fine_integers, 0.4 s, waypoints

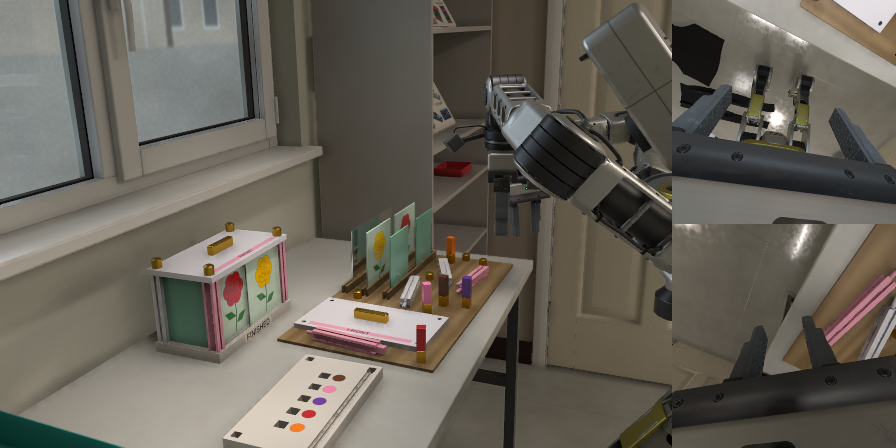R 291 -426 155, -8 0 -100, 88 47 -8, 40. L 339 45 313, 0 0 -100, 0 -100 0, 110. Base. Camera 319 1163 626, 26 -93 -28, -97 -26 -4
29094,-42641,15514,-15831,-26326,718,4048,33853,4475,31322,31411,8,6,11000,0,0,0

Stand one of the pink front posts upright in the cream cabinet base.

33935,-43211,11402,-21247,-23417,3264,4048,33866,4463,31318,31413,4,1,11000,-1,0,0
